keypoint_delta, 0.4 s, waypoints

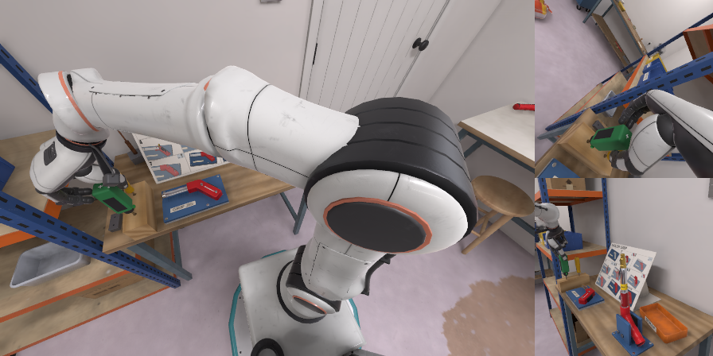R -432 398 276, -15 94 31, -91 -1 -42, 59, tips 21 26 177, 34 107 178, 8 107 178, -14 57 94, -31 56 85. Base. Camera 615, 0 78 62, 100 0 0

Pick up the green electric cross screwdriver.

R500512500503499502495499498t501500499i500500500m500500500r500500500l501501500 B500500500
